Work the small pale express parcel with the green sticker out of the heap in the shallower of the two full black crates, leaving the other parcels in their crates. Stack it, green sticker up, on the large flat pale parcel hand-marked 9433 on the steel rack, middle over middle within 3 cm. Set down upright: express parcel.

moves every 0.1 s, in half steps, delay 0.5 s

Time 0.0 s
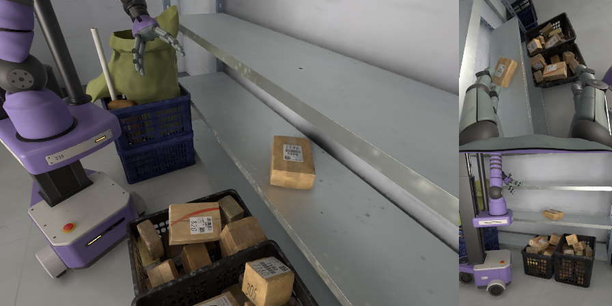C538 R446561449545566440411536474126t518426647i518574647m482574647r482426647e384472429

hold
R502506496t500506500i500494500m500494500r500506500
R505516488501500502500t500512500i500489500m500489500r500511500
R510532474503498503500t500511500i500489500m500489500r500511500
R515546462504498505500t500509499i500490499m500490499r500510499
R520560452505498506500t500505500i500496500m500496500r500504500
R522572445506496508500t500501500i500500499m500500499r500500499
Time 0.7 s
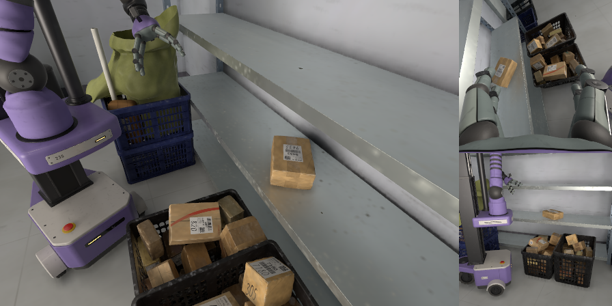C538 R446561449545566440411536474126t518426647i518573647m482573647r482427647e384472429

R524578441508496509500t500502501i500489501m500489501r500511501
R523580440508496509500t500498500i500498500m500498500r500502500
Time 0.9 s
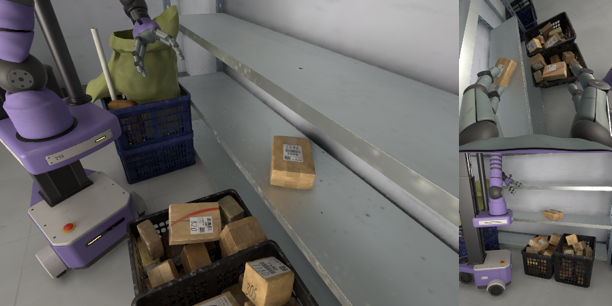C538 R447564448544567440410536474114t518435647i518565647m482565647r482435647e384472429

R522580438506496508500t500501500i500496500m500496500r500504500
R517580439506496508500i500504499m500504499r500496499
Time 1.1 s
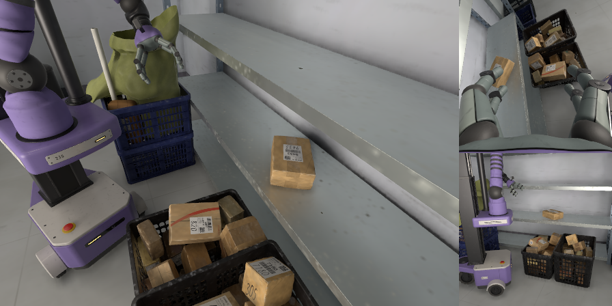C538 R449569443543568441410535474103t518440647i518559647m482559647r482441647e386472428

R516580440508496509500
R516582440508496509500i500503500m500503500r500497500
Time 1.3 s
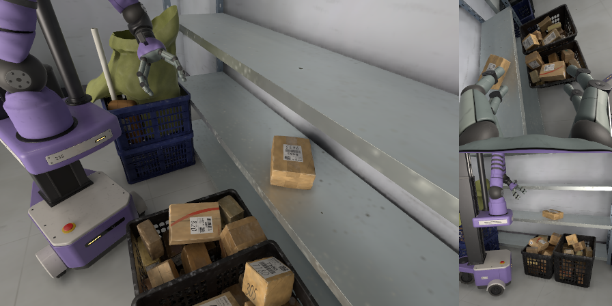C538 R452578436542571444409532473102t518441647i518559647m482559647r482441647e389473428

R513582440506496508500
R509582441506496508500
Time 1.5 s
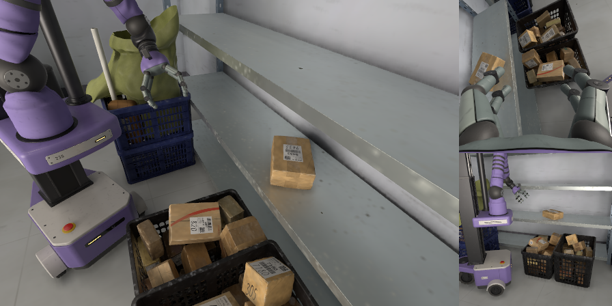C538 R454587430540574446409530472097t518441647i518554647m482554647r482446647e393474427

R506584441506496508500
R506584441506496508500
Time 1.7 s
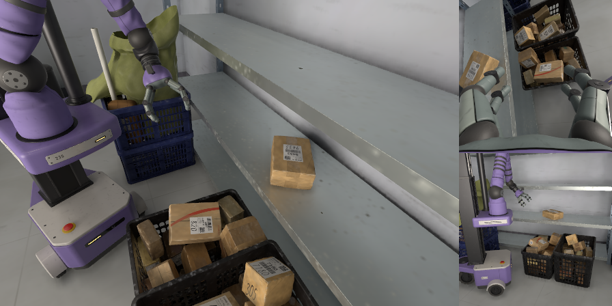C538 R456597423539577448408527472097t518442647i518555647m482555647r482444647e399476427

R501584442506496508500
R499584442508496506500
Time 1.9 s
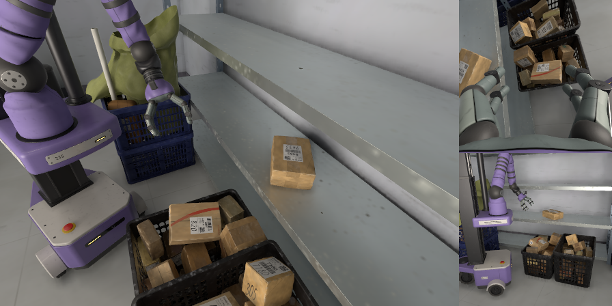C538 R458606416536579451407525471099t518442647i518557646m482557646r482442646e406479427

R497584443508494506500
R494584443508494506500
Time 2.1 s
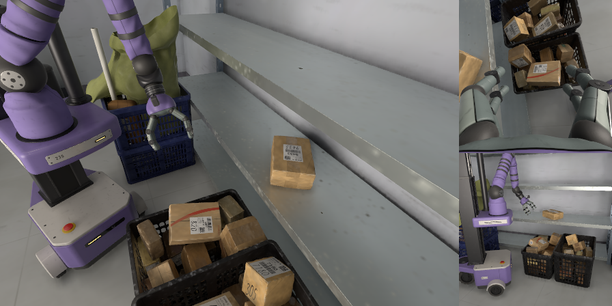C538 R459615410535581453407523471100t518442647i518558647m482558647r482442647e413484427

R491584445508494506500
R488586445506496508500
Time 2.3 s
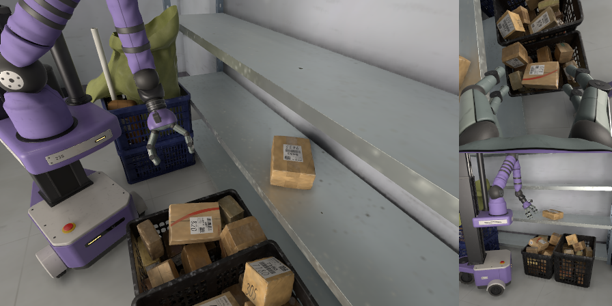C538 R459625403532584456407520470100t518442647i518558647m482558647r482442647e421490425

R487586446506496508500
R484584446508494506500
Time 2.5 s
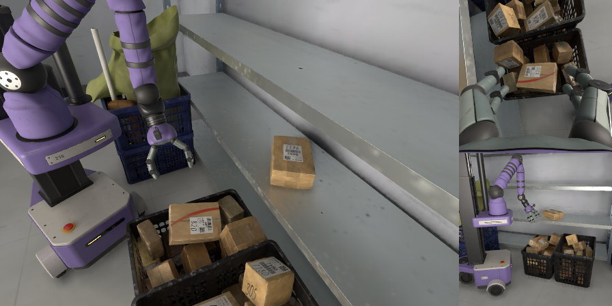C538 R459635396531586459407518469100t518442647i518558647m482558647r482442647e430496421

R481584446508494506500
R477584447506496508500
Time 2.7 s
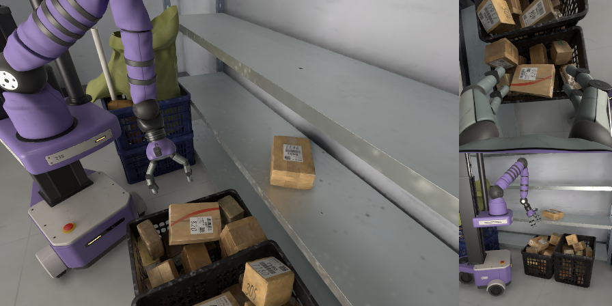C538 R458645390529588462407517468100t518442647i518558647m482558647r482442647e437504413

R472586448506496508500e503580409
R471584449508496506500e484582386
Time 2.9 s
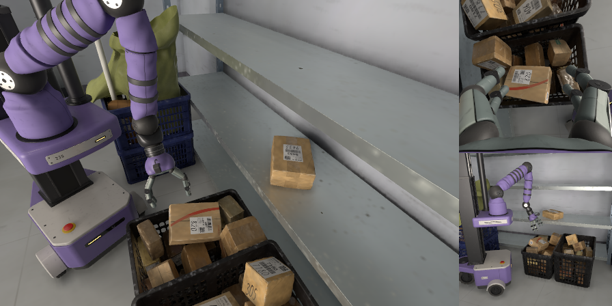C538 R456654384527589464407514467100t518442647i518558647m482558647r482442647e443513405

R473576455508496506500e470576385
R475566463507496505500e467568406
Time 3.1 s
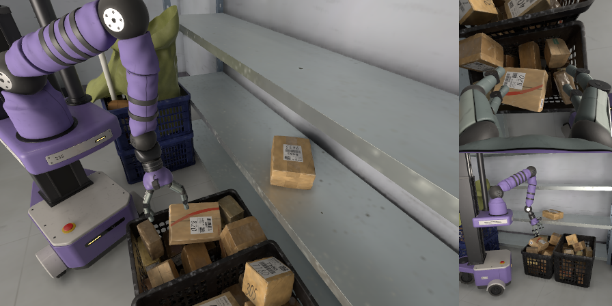C538 R454664378525591467407513465100t518442647i518558647m482558647r482442647e447522395

R480550472e472554435
R486532480501498502500e474536449
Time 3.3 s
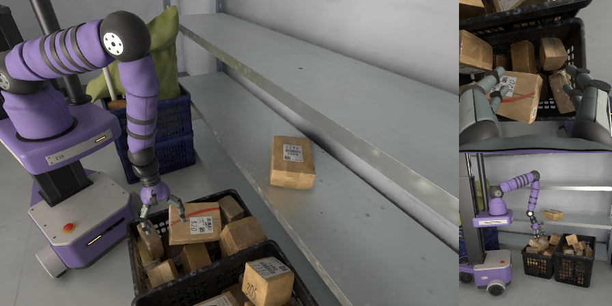C538 R451674372522593470407511464100t518442647i518558647m482558647r482442647e448531387

R493516488
R496506495
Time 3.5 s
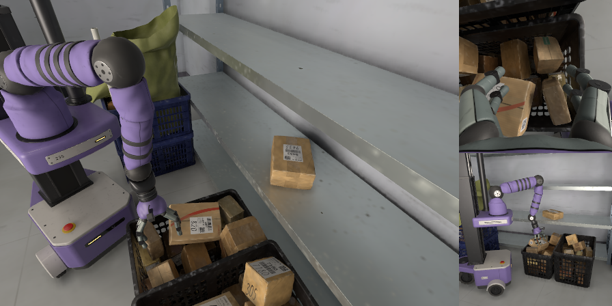C538 R448683367520594473408509463100t518442647i518558647m482558647r482442647e447541374

hold
hold
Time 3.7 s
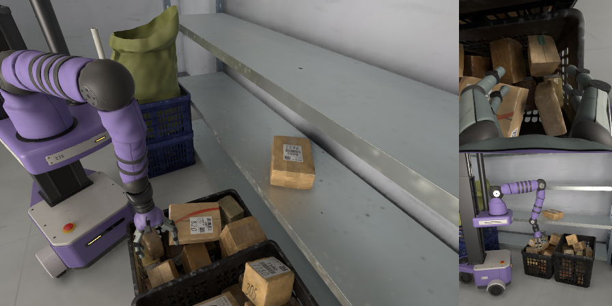C538 R445690363519595475408509462100t518442647i518558647m482558647r482442647e443548364

R502510496
R504524492
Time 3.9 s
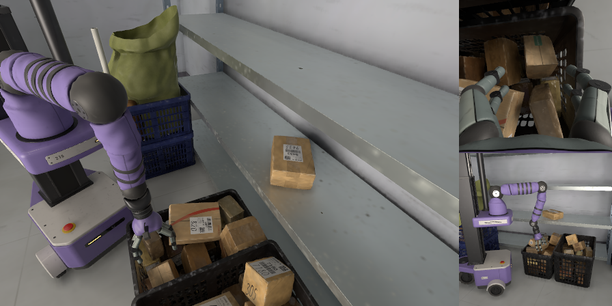C538 R444693361519595476408508462100t518442647i518558647m482558647r482442647e441552358

R506542485
R509556480499500498500
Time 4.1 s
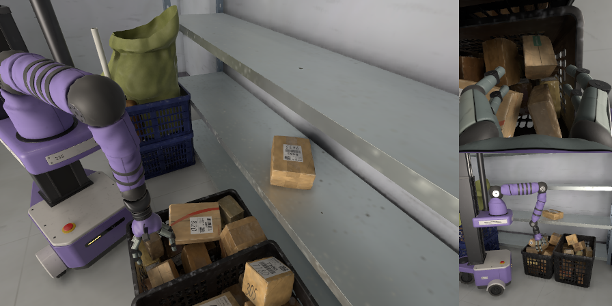C538 R444694361519595476408508461100t518442647i518558647m482558647r482442647e440553357

R512568477
R512572477497502500500
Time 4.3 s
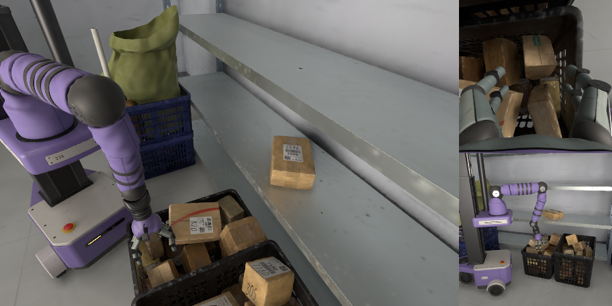C538 R444694361519595476408508461100t518442647i518558647m482558647r482442647e440553357

R509560480
R507544484499500498500
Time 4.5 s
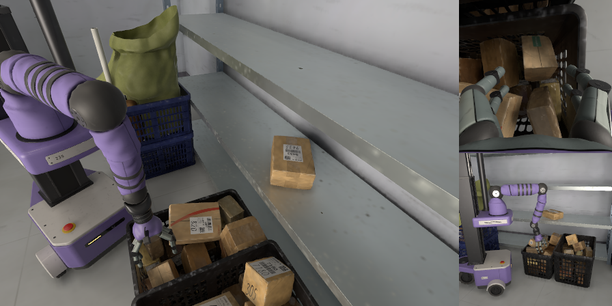C538 R445697360519595476408508461100t518442647i518558647m482558647r482442647e440556357

R505532488
R504524492
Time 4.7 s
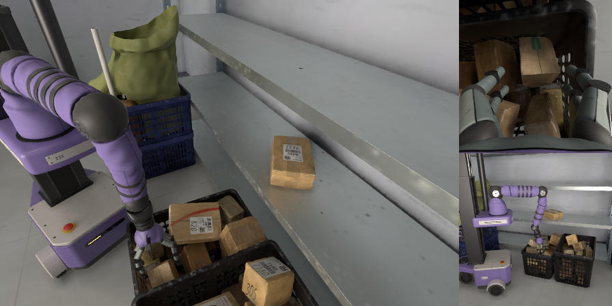C538 R446705357519595475408508461100t518442647i518558647m482558647r482442647e439562356

R505520493
R503518495
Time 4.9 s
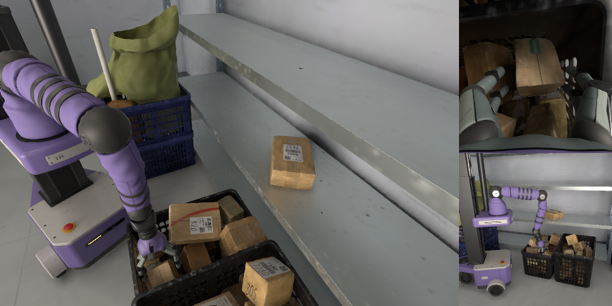C538 R447713355519595474408508462100t518442647i518558647m482558647r482442647e439570357

hold
hold
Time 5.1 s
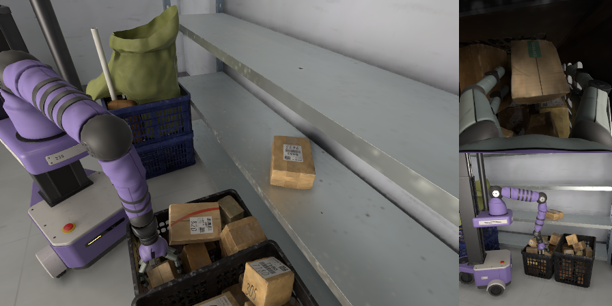C538 R448717353519595474408508462099t518442647i518558647m482558647r482442647e438574357

hold
R500500500t500506500i500496500m500495500r500505500
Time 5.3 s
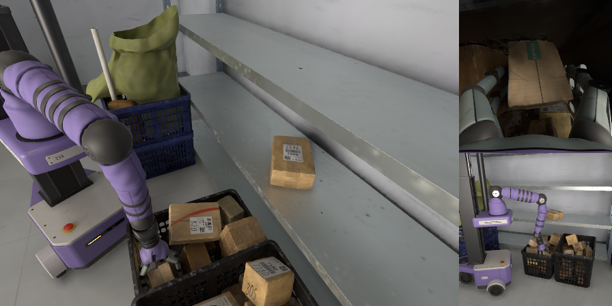C538 R448719352519595474408508462099t518442647i518557647m482558647r482442647e438577357

hold
Ri500496500m500495500r500505500
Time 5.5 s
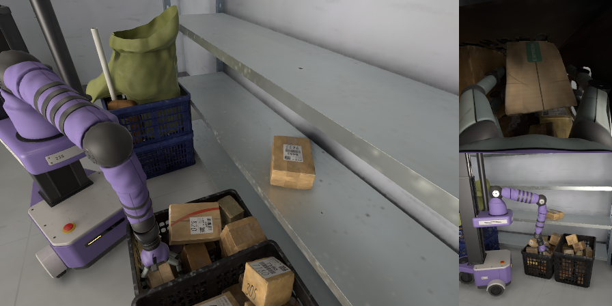C538 R449721352519595474408508462099t518442647i518557647m482558647r482442647e438579357

Ri500495500m500495500r500505500
Rm500495500r500505500
Rt500501500i500495500m500495500r500505500
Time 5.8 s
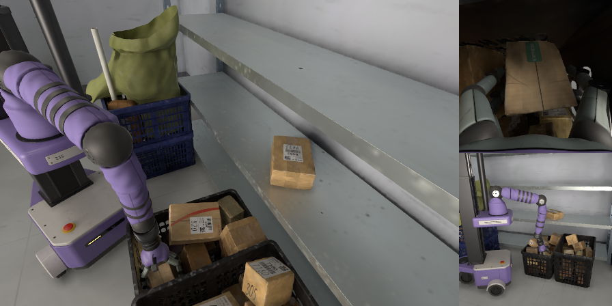C538 R449721352519595474408508462099t518442647i518557647m482558647r482442647e437579357

Rt500503500i500495500m500495500r500505500
Rt500503500i500495500m500495500r500501500
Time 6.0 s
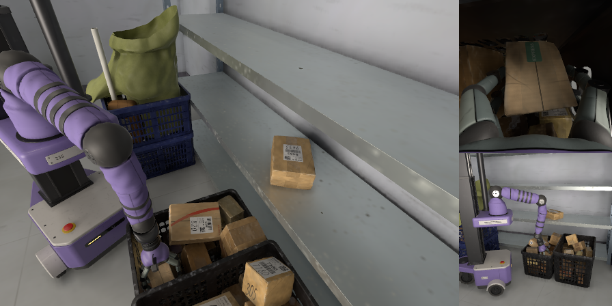C538 R449721352519595474408508462091t518447647i518554647m482554647r482446647e437580357

Rt500504500i500495500m500495500
Rt500504500i500495500m500495500
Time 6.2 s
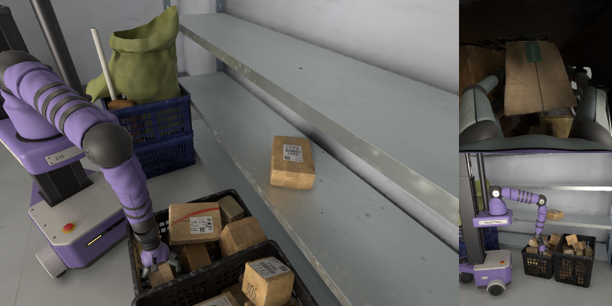C538 R449721352519595474408508462088t518448647i518552647m482551647r482449647e437580357

Ri500500499m500501500
Rt500502500i500496500m500495500r500506500
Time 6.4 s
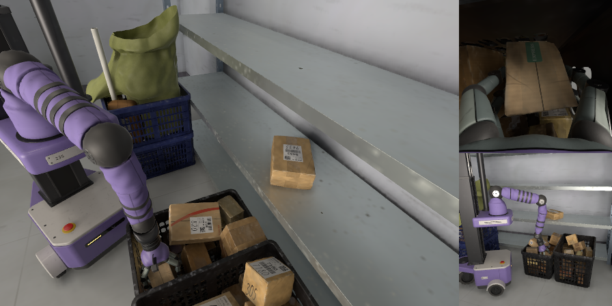C538 R449721352519595474408508462085t518448647i518549647m482548647r482451647e437580357

Rt500506500i500490500m500489500r500512500
Rt500508500i500486500m500486499r500514500
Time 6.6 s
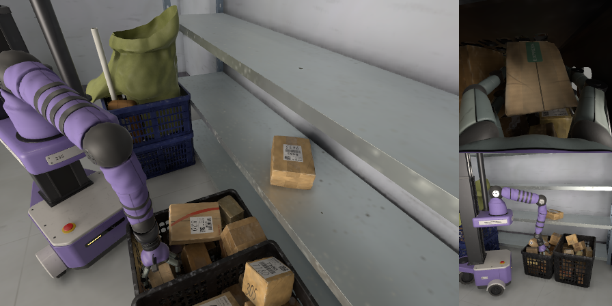C538 R449721352519595474408508462080t518451647i518546647m482546647r482451647e437580357

R500494500
R498484501i500488499
R500476503i500489499
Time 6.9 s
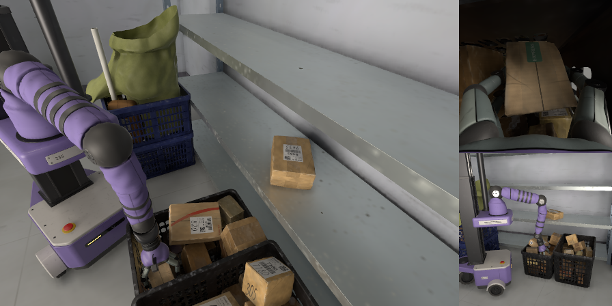C538 R449721352519595474408508462078t518452647i518546646m482545647r482451647e437580357

R499472506
R499458508
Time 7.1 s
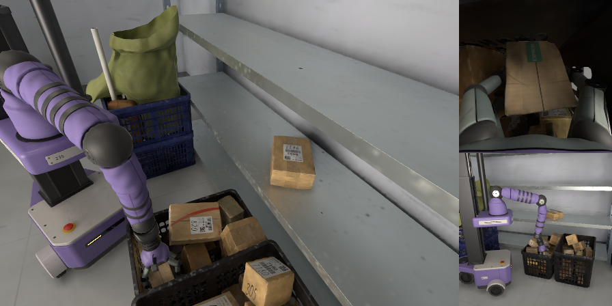C538 R449721352519595474408508462076t518453647i518544647m482544647r482452647e437580357

R498442510
R496426508
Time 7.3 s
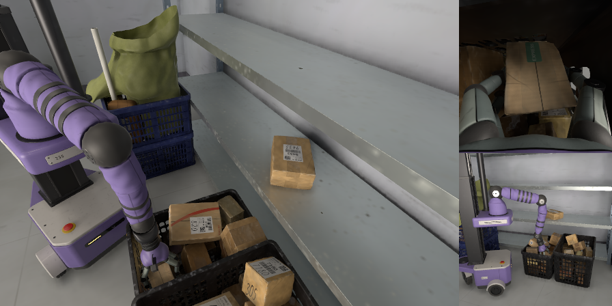C538 R448721351519595474408508462075t518453647i518544647m482543647r482452647e437579357

R495412507
R498402504e496404495
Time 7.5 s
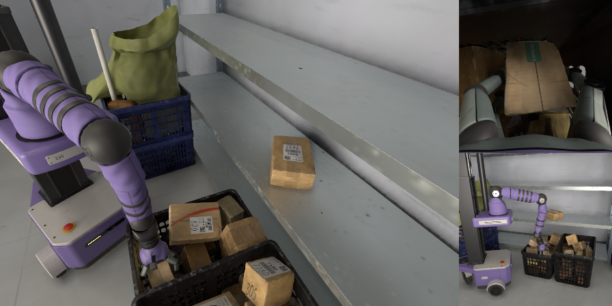C538 R448718352520594474408508462075t518453647i518544647m482543647r482452647e438577356

R502398499e479400481
R504398499e477398488
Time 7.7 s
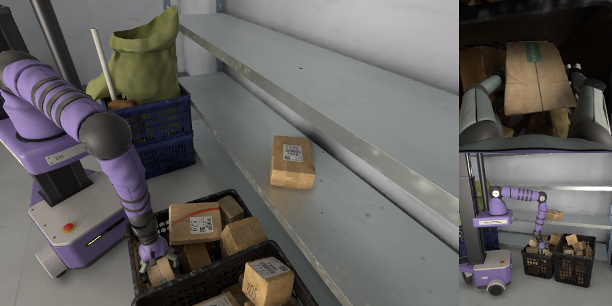C538 R448713353520595474408508462075t518453647i518544647m482543647r482452647e438573356

R509400498
R511408501
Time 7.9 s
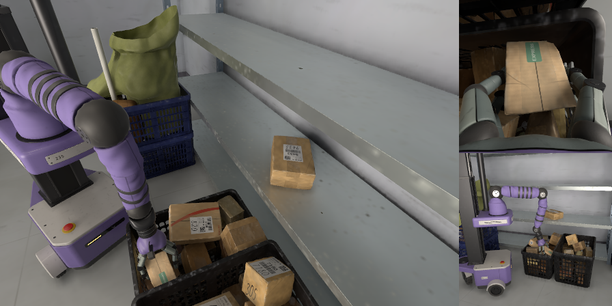C538 R448704354520594474408509462075t518453647i518544647m482543647r482452647e439565356

R508420504
R507438502
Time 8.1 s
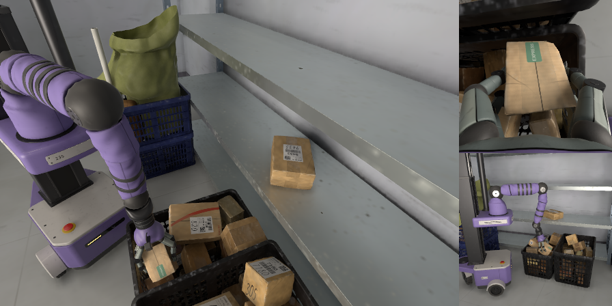C538 R448693354520594474408509462075t518453647i518544647m482543647r482452647e439555356

R507458499
R505476496
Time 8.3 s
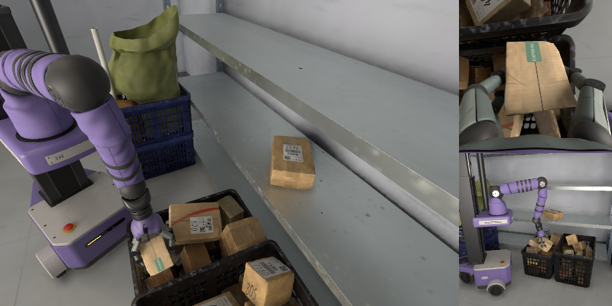C538 R448682354520594474408508462075t518453647i518544647m482543647r482452647e436543354

hold
hold
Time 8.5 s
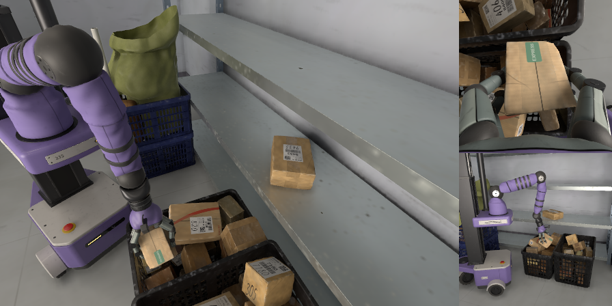C538 R449672355520595474408509461075t518453647i518544647m482543647r482452647e435533356

hold
hold
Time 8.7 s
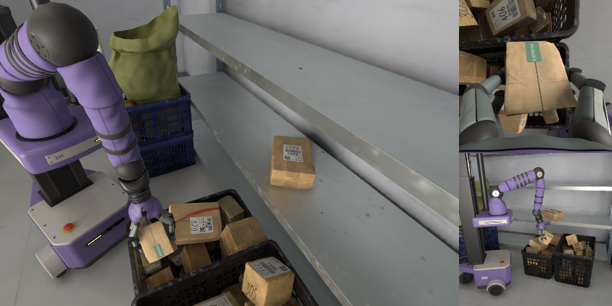C538 R450666355520594474408509462075t518453647i518544647m482543647r482452647e434525359

hold
R500498503
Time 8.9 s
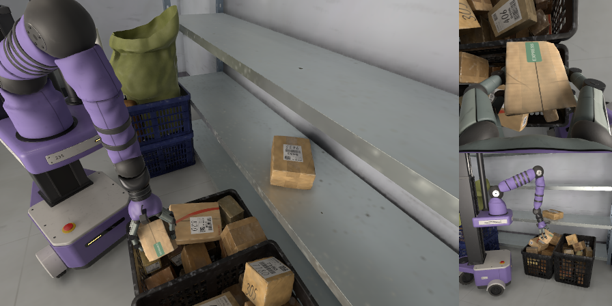C538 R451664354519595474408508462075t518453647i518544647m482543647r482452647e433522361

R499498506
R502498506
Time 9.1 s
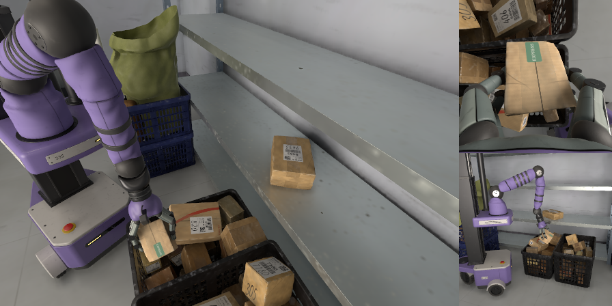C538 R451664354519595474408508462075t518453647i518544647m482543647r482452647e433522361

R503498503
hold
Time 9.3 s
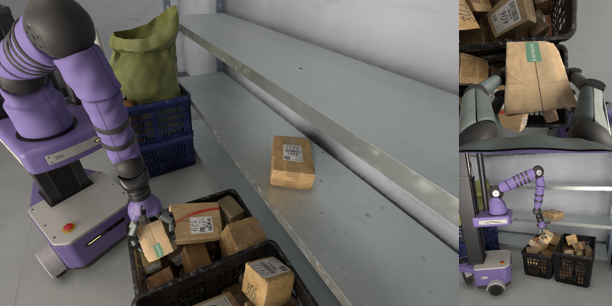C538 R450664354519595474408508462075t518453647i518544647m482543647r482452647e433522360

hold
R506492508499496498500
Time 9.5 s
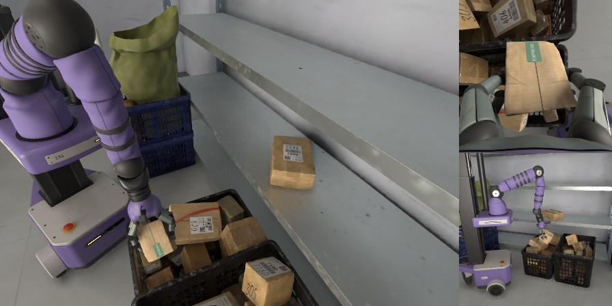C538 R450664354519595474408508462075t518453647i518544647m482543647r482452647e433522360

R517484517500490497500
R528474531501484494500
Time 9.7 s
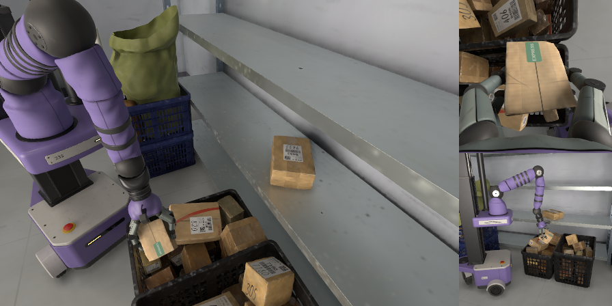C538 R451664355519595474408508462075t518453647i518544647m482543647r482452647e433522361

R540466542498478491500
R552458553497472490500
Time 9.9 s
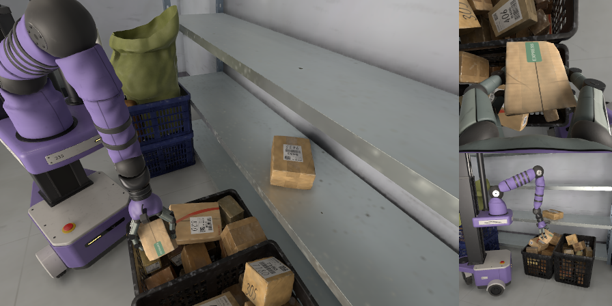C538 R451664355519595474408508462075t518453647i518544647m482543647r482452647e433522361

R558452561495466488500e494472521
R562450563494466487500e492472519
